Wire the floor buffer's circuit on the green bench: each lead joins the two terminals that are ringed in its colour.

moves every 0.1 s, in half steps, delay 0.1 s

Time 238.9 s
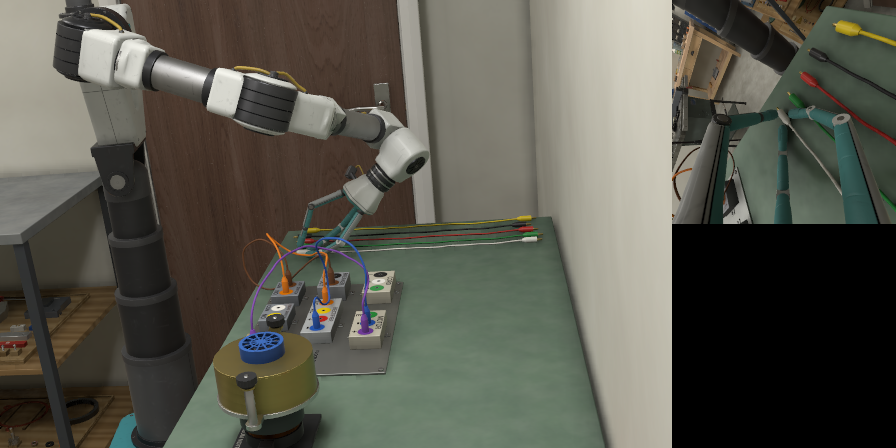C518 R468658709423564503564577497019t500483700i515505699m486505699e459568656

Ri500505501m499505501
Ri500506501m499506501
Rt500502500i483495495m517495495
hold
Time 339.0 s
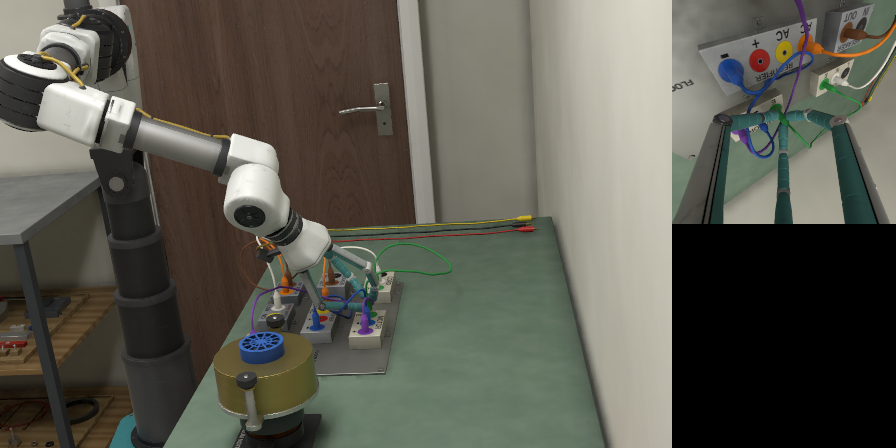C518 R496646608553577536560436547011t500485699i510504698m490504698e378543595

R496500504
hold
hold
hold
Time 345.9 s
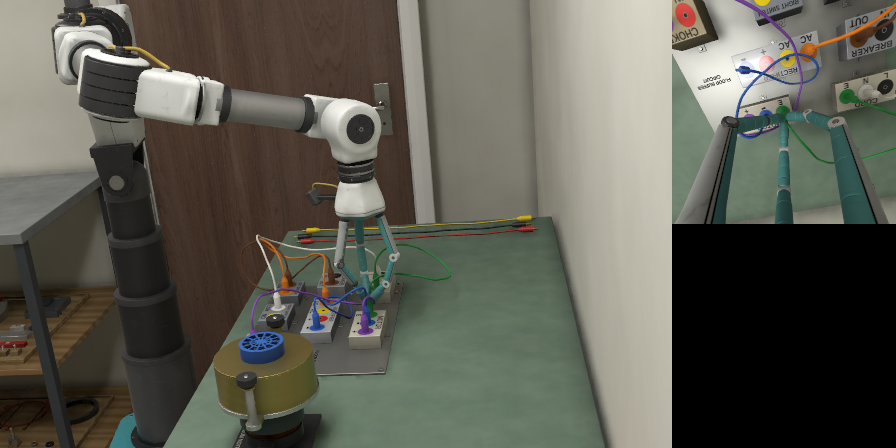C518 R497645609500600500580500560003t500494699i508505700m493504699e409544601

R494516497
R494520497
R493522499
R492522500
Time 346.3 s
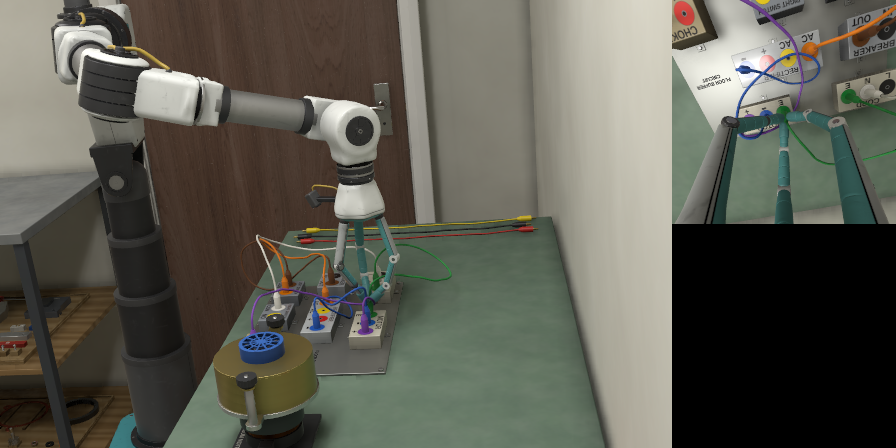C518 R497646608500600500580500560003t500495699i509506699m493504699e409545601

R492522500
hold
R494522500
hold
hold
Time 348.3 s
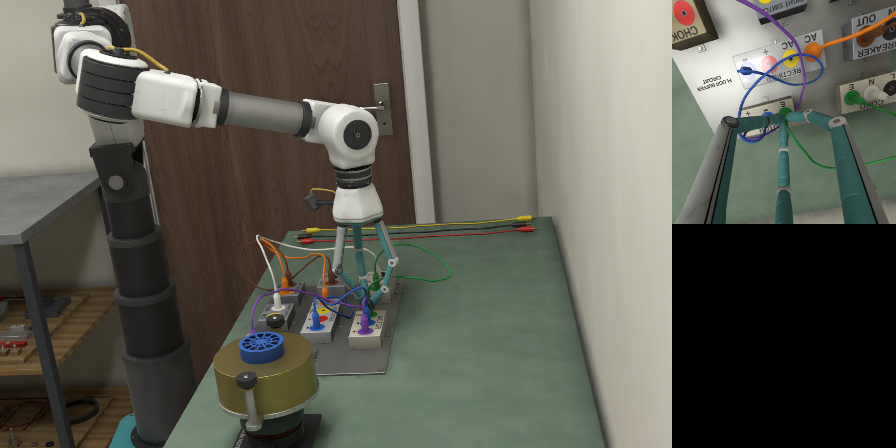C518 R496647608500600500580499560003t500495699i509506699m493504698e408545601

R493478502t500488501i506503501m492505501
R494450500i506503501m492505501
R499404504t500497500m496502500
R499368507i501500500m499500500
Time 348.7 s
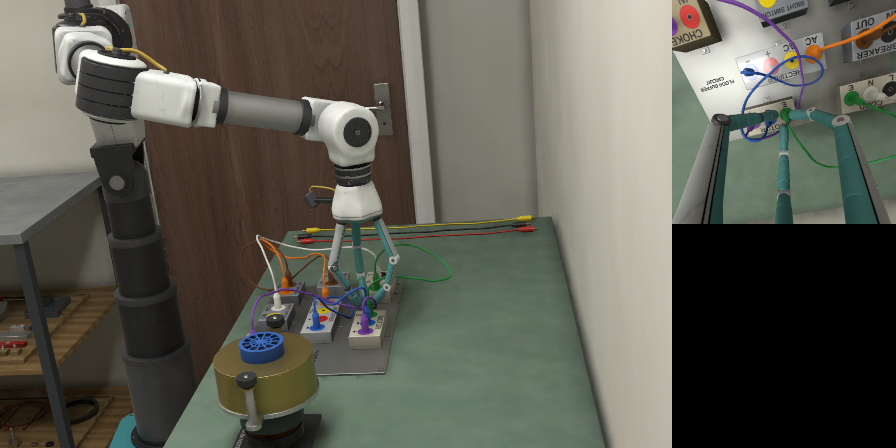C518 R496644607500600500580500560021t500483699i514508700m485508699e407544601

R497346521497504503500
R495346541493506507500m501500500
R489382583491512513500
R485428619488516519500
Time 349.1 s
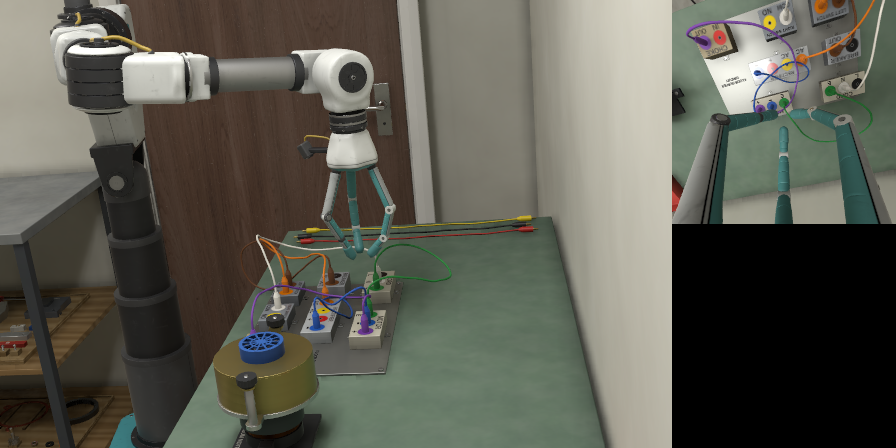C518 R496621610499600499581501558022t500483699i516509700m484509699e405540600

R483476645487520523500
R482510655485522525500
R484528656486524527500
R482534655486524530500
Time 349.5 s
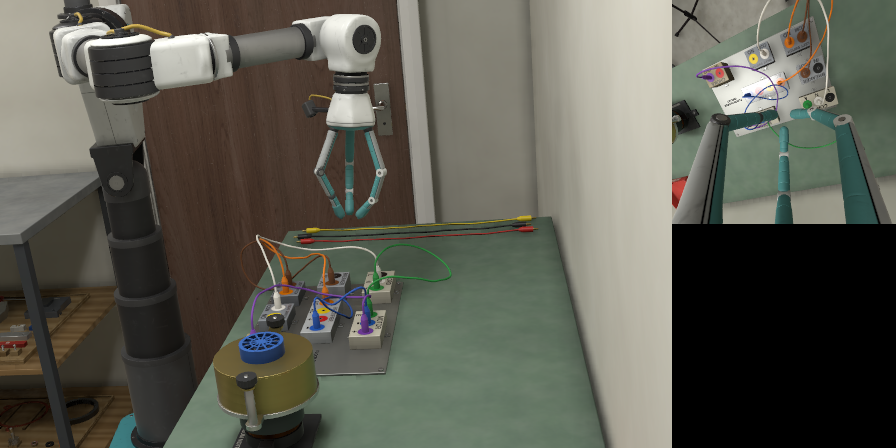C518 R492614631487599492586515549022t500483699i515509700m485509699e415539604

R482534652487526532500e613488572
R483536651487526532500e611486580
R485534649488528530500e608494589
R483536648490528532500e600514595
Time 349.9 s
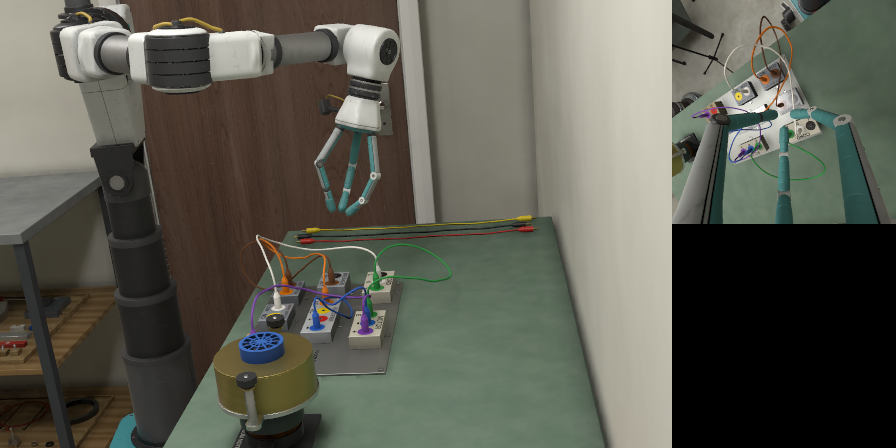C518 R488620656468594488588534534022t500483699i515509700m485509699e434538616

R483536648491528533500
R483534648493526534500
R482538649494526533500
R482538649496526531500
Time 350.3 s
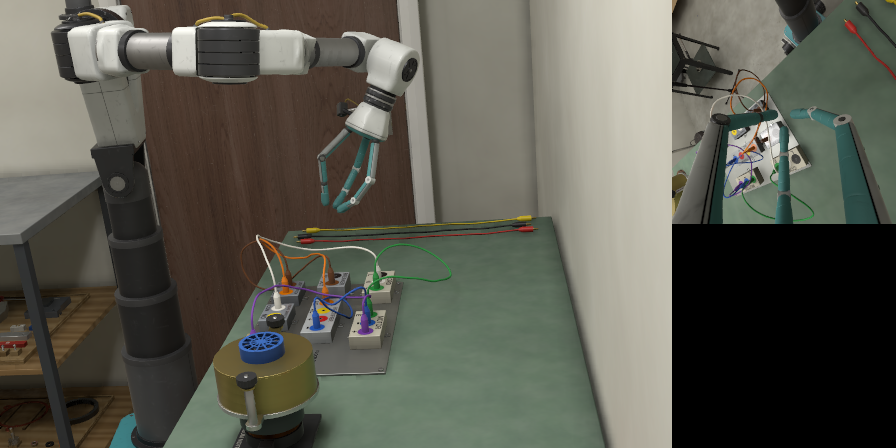C518 R485625680449585489584552518022t500483699i515509700m485509699e451541633

R481540648497524530500e560548615
R481546648498524528500
R482558641498522526500
R483572628501520523500
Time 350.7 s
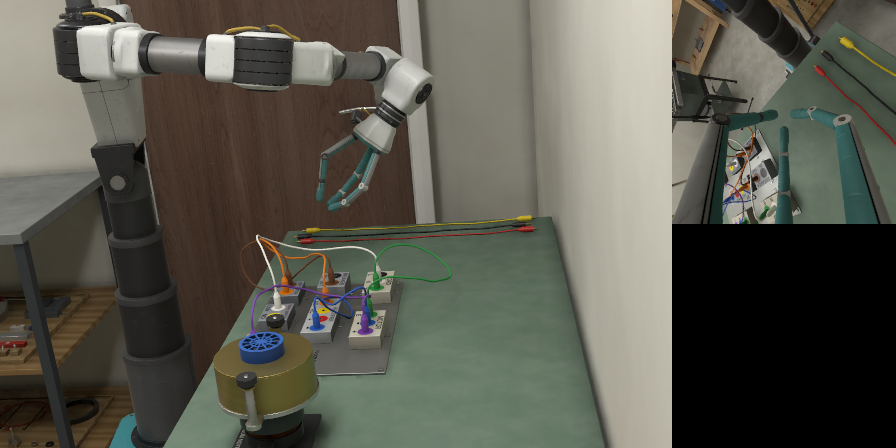C518 R481632706433574495574567505022t500483699i515509700m485509699e462549653

R484578605501516517500
R486576580502512513500
R490562556
R492544536500504503500
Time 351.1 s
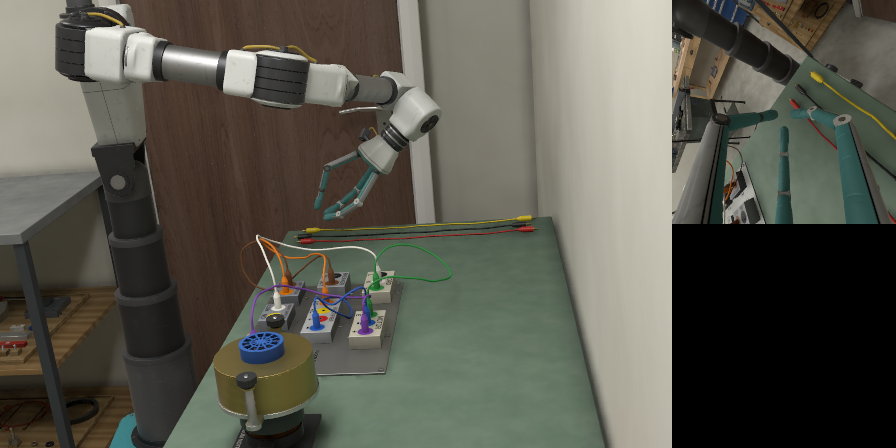C518 R478644725424566502565576498022t500483699i515509700m485509699e466561670

R495524520
hold
hold
hold
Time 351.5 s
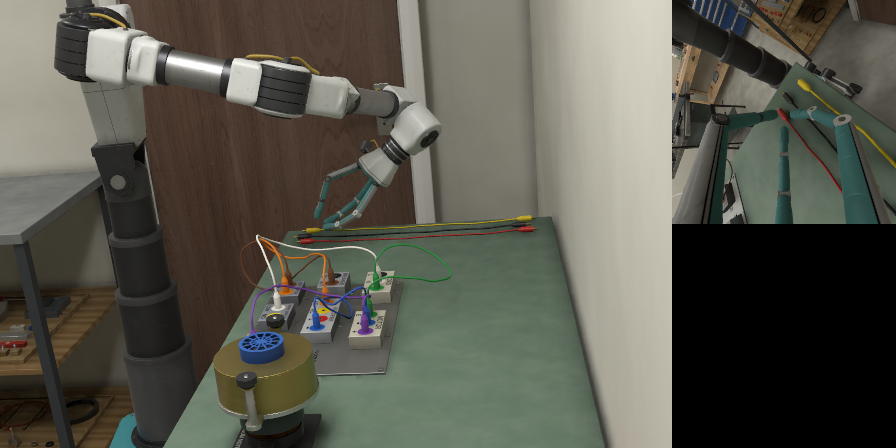C518 R477650730423564503564577497022t500483699i515509700m485509699e466566675

hold
R484506496e500498492
R467516491500498500500
R454530488
R453536486
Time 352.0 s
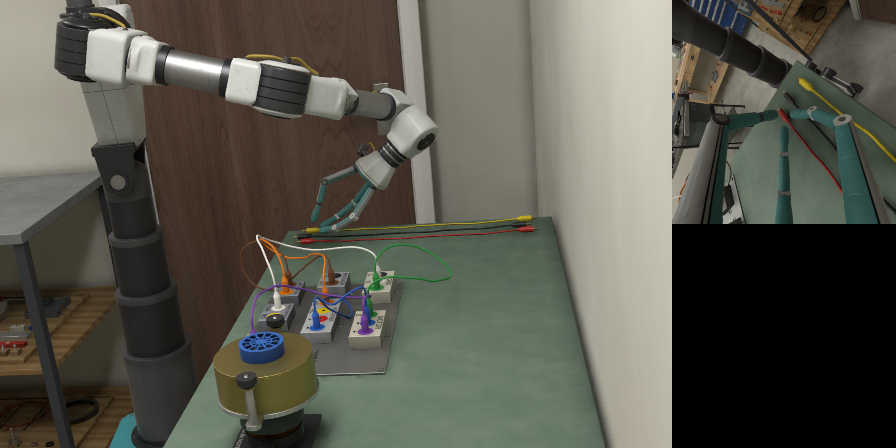C518 R474652729424564503564576497022t500483699i515509700m485509699e465565674

R464538489
R477532495
R490520499
hold
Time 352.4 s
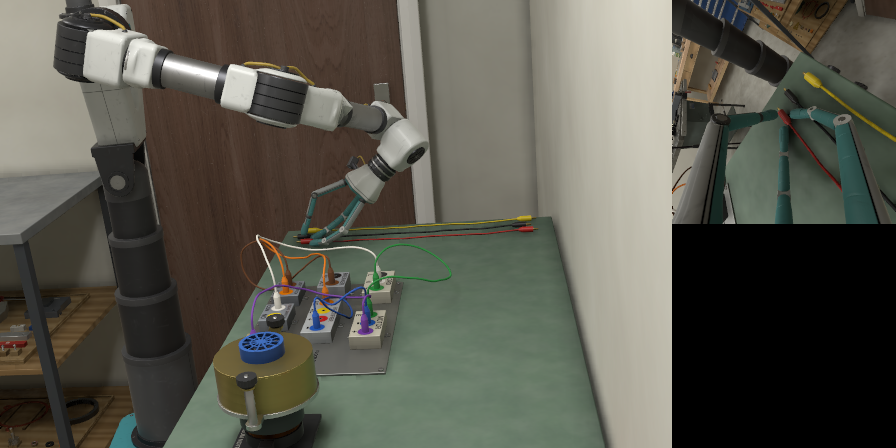C518 R469658727423564503564577498021t500483699i515507699m485507699e464569670

hold
Ri500505501
Rm499505502
Ri500506501
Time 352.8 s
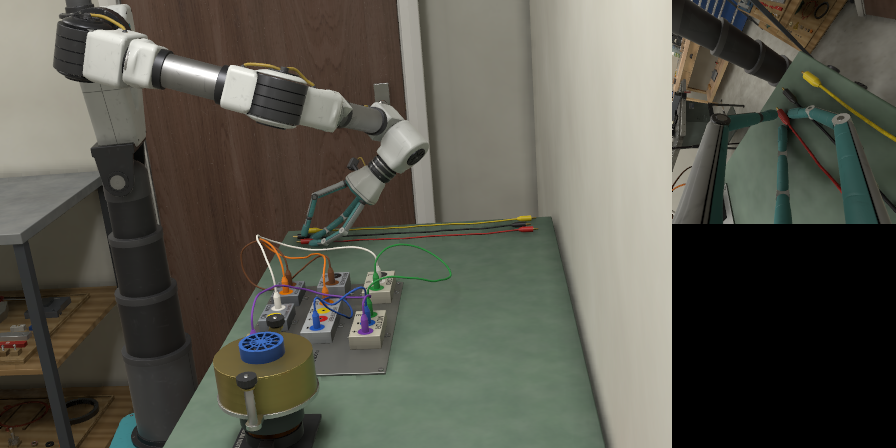C518 R469658727424564503564577497020t500483699i515505699m486505698e463569670

Rt500502500i484495495m516495496
Ri483495495
Ri489496496m511496496
R497498503i492499498m509501498
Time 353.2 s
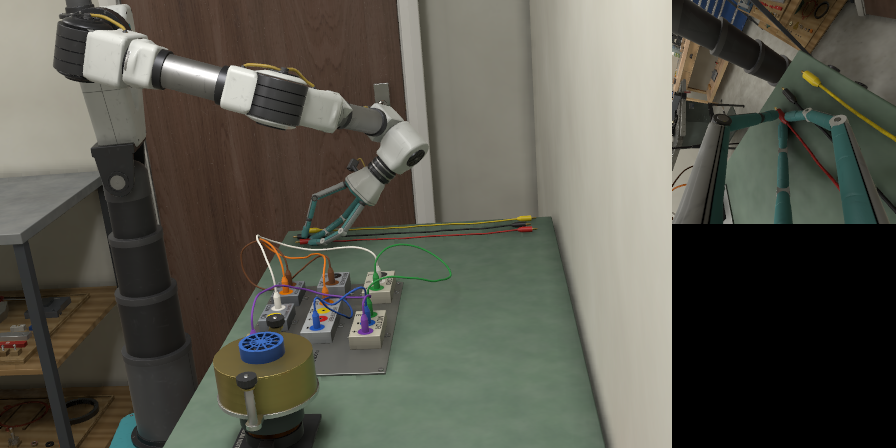C518 R469659727423564503564577497010t500484699i509503697m491503698e463569670

Ri492500498
hold
hold
hold
